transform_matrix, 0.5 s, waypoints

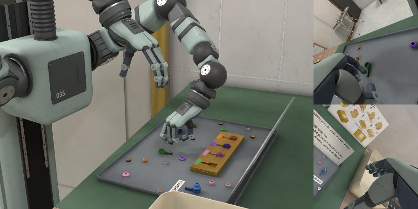R 529 -190 278, 0 0 -100, 100 0 0, 81, tips 13 -10 103, 18 89 104, 3 90 105, -11 90 102. L 481 28 26, 0 2 -100, 49 87 1, 14, tips 14 -21 90, 14 -58 92, 5 -36 62, -8 -34 55. Base. Camera 1019 -879 549, -52 78 -36, 84 55 -1
right matrix: 0.000 1.000 -0.002 0.529 1.000 0.000 0.000 -0.190 0.000 -0.002 -1.000 0.278; gripper: 0.081; thumb: 0.013 -0.010 0.103; index: 0.018 0.089 0.104; middle: 0.003 0.090 0.105; ring: -0.011 0.090 0.102
left matrix: -0.869 0.494 -0.001 0.481 0.494 0.869 0.016 0.028 0.009 0.014 -1.000 0.026; gripper: 0.014; thumb: 0.014 -0.021 0.090; index: 0.014 -0.058 0.092; middle: 0.005 -0.036 0.062; ring: -0.008 -0.034 0.055
base: 0.000 0.000 0.000

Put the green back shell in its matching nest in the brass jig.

left matrix: -0.442 0.897 -0.001 0.462 0.897 0.442 0.007 0.005 0.006 0.002 -1.000 0.022; thumb: 0.014 -0.020 0.090
